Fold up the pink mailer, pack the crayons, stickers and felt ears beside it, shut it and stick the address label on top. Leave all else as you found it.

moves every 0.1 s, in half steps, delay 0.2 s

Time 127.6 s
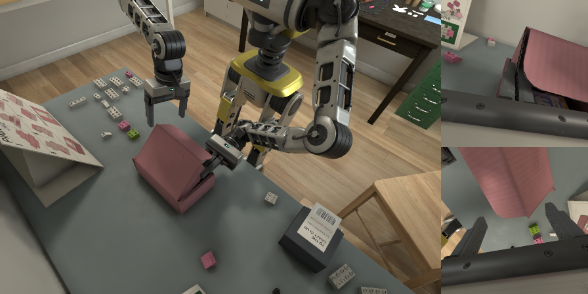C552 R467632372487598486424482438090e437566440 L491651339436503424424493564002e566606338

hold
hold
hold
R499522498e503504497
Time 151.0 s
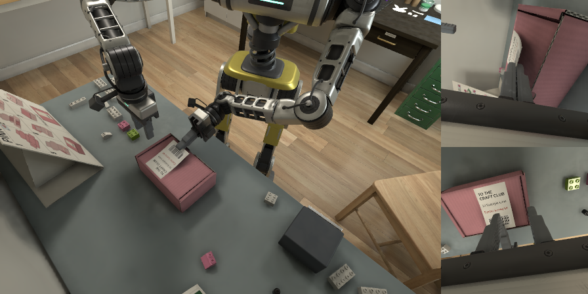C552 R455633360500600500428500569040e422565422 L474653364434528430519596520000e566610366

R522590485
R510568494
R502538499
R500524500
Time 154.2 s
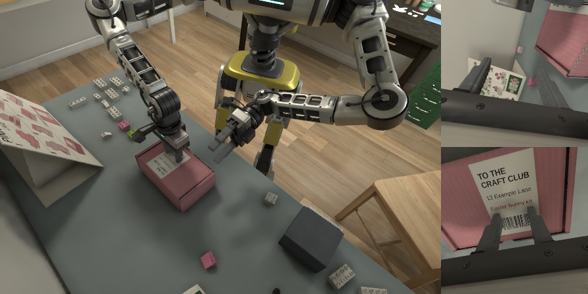C552 R471657360500600500428500569040e429576413 L500634344434528431519596520070e595591350

R513524516
R503524503
R502514499
hold
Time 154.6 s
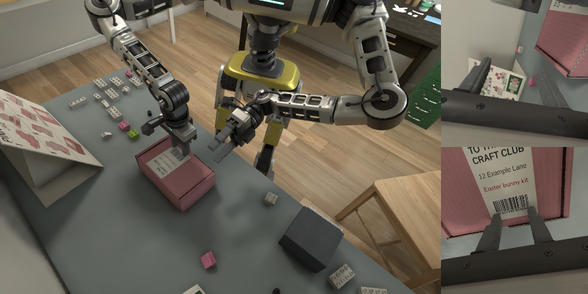C552 R475657365500600500428500569040e428577414 L500634344434527430519596520070e595591350

R500502500
hold
hold
R497464503
R494428509500500500510e484458515
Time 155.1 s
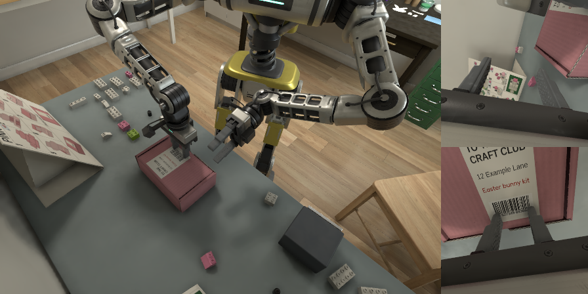C552 R475659365500600500428500569040e429577414 L500634344434527430519596520070e595591350

R486418523
R477428542500500500512
R468436552
R465442557502500500511
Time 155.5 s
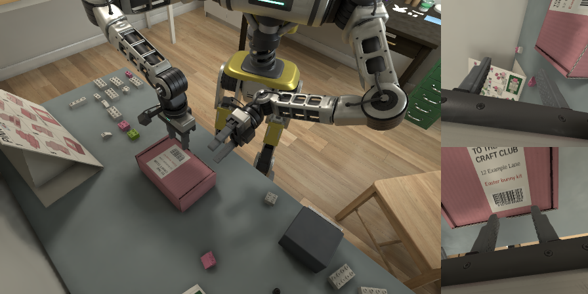C552 R474649367500600499428500569050e425571417 L500634344434527431519596520070e595591350

R464444559
R468448554
R481468534
hold
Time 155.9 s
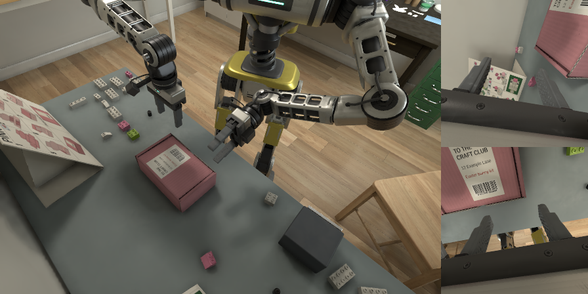C552 R466633380500600500428500569070e418565432 L500634344434527431519596520070e595591350

R500500500
hold
hold
hold
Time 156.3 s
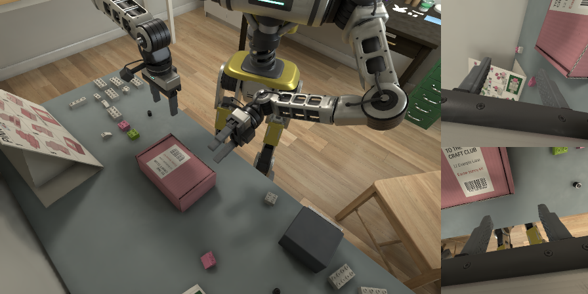C552 R464629384500600500428500569070e416564437 L500634344434527430519596520070e595591350

hold
hold
hold
hold
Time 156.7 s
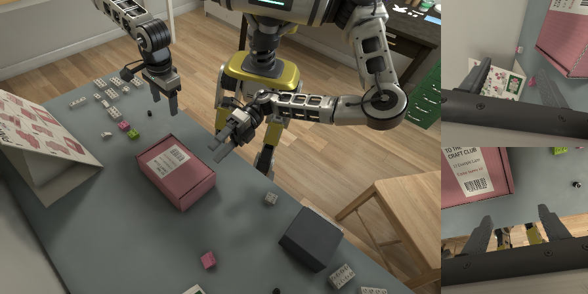C552 R464629384500600500428500569070e416564437 L500634344434527430519596520070e595591350

hold
hold
hold
hold
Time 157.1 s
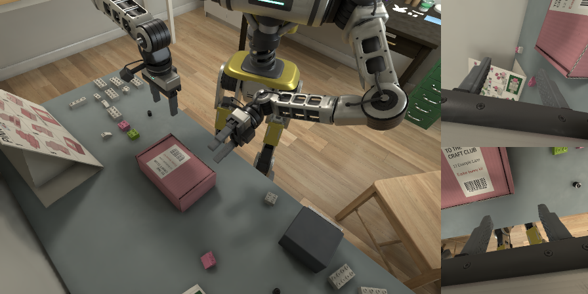C552 R464629384500600500428500569070e416564437 L500634344434527430519596520070e595591350

done
